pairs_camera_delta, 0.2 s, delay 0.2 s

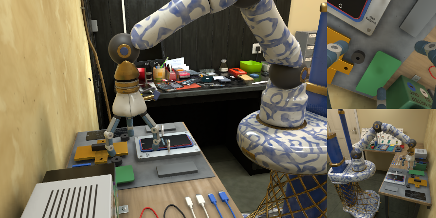R -84 92 693, 4 93 35, 20 34 -92, 111, tips 0 -64 147, 55 32 146, -55 32 147. Base. Camera 418, -3 -93 -36

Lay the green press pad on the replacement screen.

position x=-50 y=+29 z=-49 rotation rx=-0.2 ry=-0.9 rz=+0.2 grip=-1 thumb thumb_x=+0 thumb_y=+0 thumb_z=-1 index index_x=+0 index_y=+0 index_z=+0 middle middle_x=+0 middle_y=+0 middle_z=+0 | base forward=+0 left=+0 turn_left=+0.0
